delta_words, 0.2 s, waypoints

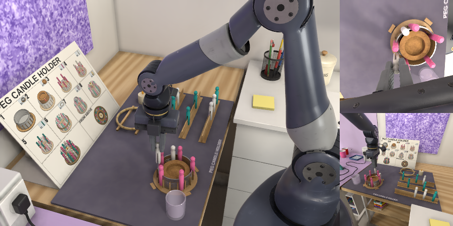R -37 639 691, 0 100 0, 98 0 -19, 13. Base. Camera 1567, 0 60 80, 100 1 0

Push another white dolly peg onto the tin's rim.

R right 1 down 9 away 1 ccw 1 close 3 B500500500
